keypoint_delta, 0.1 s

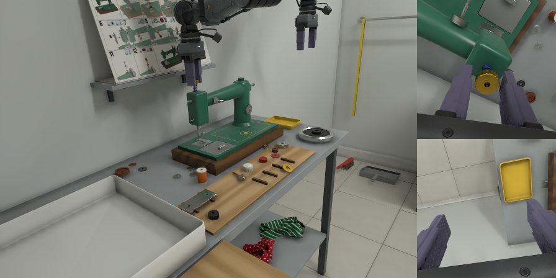R 404 118 1292, 0 100 0, -68 0 -73, 94. L -60 173 982, 0 100 0, -40 0 -92, 35. Base. Camera 449, -3 36 93, 100 7 0

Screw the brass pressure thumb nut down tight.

R500500500 L500500500524499495476500504 B500500500
